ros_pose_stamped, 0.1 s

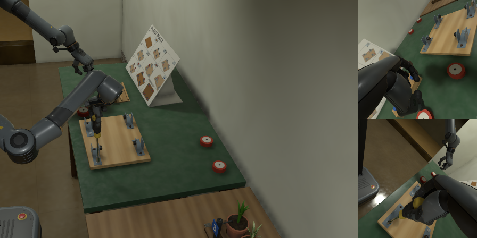R 534 -130 1038, 0 -2 -100, -31 95 -2, 23, tips 21 28 125, 25 68 126, 6 68 123, -14 43 56. L 495 374 945, 1 1 -100, -86 50 0, 8, tips 17 -29 107, 25 -64 109, 6 -44 75, -13 -40 67. Base. Camera 485 -1478 2022, 22 78 -58, 97 -20 9
right_pose: {position: {x: 0.5337, y: -0.1298, z: 1.0384}, orientation: {x: -0.159, y: 0.987, z: -0.008, w: 0.001}}
right_gripper: {position: 0.0233}
right_thumb: {thumb_x: 0.0211, thumb_y: 0.0281, thumb_z: 0.1253}
right_index: {index_x: 0.0254, index_y: 0.0678, index_z: 0.1262}
right_middle: {middle_x: 0.0056, middle_y: 0.0679, middle_z: 0.1229}
right_ring: {ring_x: -0.0136, ring_y: 0.0433, ring_z: 0.0561}
left_pose: {position: {x: 0.4948, y: 0.3736, z: 0.9454}, orientation: {x: -0.498, y: 0.867, z: 0.001, w: 0.005}}
left_gripper: {position: 0.0081}
left_thumb: {thumb_x: 0.0168, thumb_y: -0.0290, thumb_z: 0.1074}
left_index: {index_x: 0.0255, index_y: -0.0635, index_z: 0.1093}
left_middle: {middle_x: 0.0056, middle_y: -0.0437, middle_z: 0.0749}
left_ring: {ring_x: -0.0131, ring_y: -0.0402, ring_z: 0.0668}
base: {forward: 0.0000, left: 0.0000, turn_left: 0.000}

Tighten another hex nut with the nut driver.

right_pose: {position: {x: 0.5353, y: -0.1322, z: 1.0313}, orientation: {x: 0.054, y: 0.998, z: -0.008, w: -0.001}}
right_gripper: {position: 0.0087}
right_thumb: {thumb_x: 0.0256, thumb_y: 0.0702, thumb_z: 0.1063}
right_index: {index_x: 0.0233, index_y: 0.0421, index_z: 0.1170}
right_middle: {middle_x: 0.0056, middle_y: 0.0519, middle_z: 0.1159}
right_ring: {ring_x: -0.0135, ring_y: 0.0433, ring_z: 0.0560}
left_pose: {position: {x: 0.4949, y: 0.3729, z: 0.9453}, orientation: {x: -0.498, y: 0.867, z: 0.001, w: 0.005}}
left_gripper: {position: 0.0083}
left_thumb: {thumb_x: 0.0168, thumb_y: -0.0291, thumb_z: 0.1074}
left_index: {index_x: 0.0257, index_y: -0.0635, index_z: 0.1093}
left_middle: {middle_x: 0.0056, middle_y: -0.0440, middle_z: 0.0748}
left_ring: {ring_x: -0.0131, ring_y: -0.0402, ring_z: 0.0669}
base: {forward: -0.0001, left: 0.0000, turn_left: 0.000}
